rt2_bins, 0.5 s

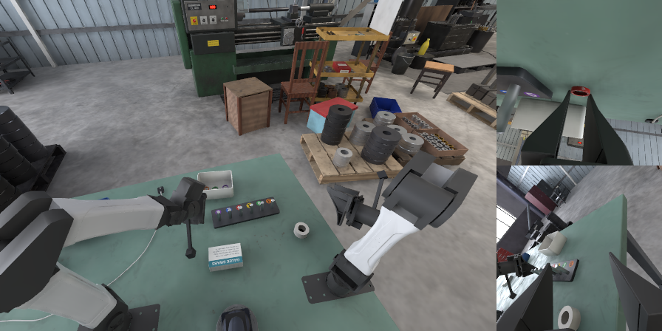R 305 -373 990, 76 61 -20, 44 -73 -53, 75. L 337 98 875, 62 -16 -76, 24 97 -1, 23. Camera -79 -14 1510, 72 -12 -69, -16 -99 0

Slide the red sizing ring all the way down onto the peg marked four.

0 128 128 128 128 128 128 0 132 112 154 123 123 127 183
